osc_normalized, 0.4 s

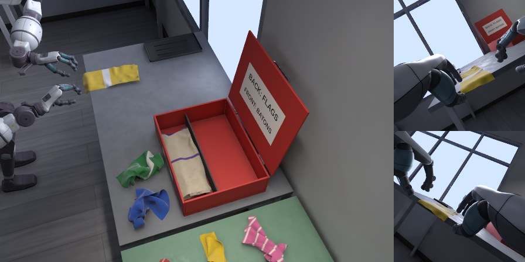R 569 -256 31, 74 27 -61, 57 21 79, 38, tips 21 29 153, 30 87 155, 6 87 155. L 573 -74 42, 62 -17 -77, -77 10 -64, 37, tips 22 -29 153, 30 -87 154, 6 -87 154. Base. Camera 756 -1591 1254, 20 59 -78, 95 -32 0

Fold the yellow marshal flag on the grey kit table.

[0.032, 0.136, -0.107, 0.032, -0.113, 0.034, 0.36, 0.000, 0.000, 0.000, 0.000, 0.000, 0.000, 0.000, 0.000, 0.000, 0.035, 0.038, -0.135, -0.021, -0.283, -0.142, 0.36, 0.000, 0.025, 0.009, 0.000, -0.014, 0.007, -0.001, -0.011, 0.007, 0.000, 0.000, 0.000]
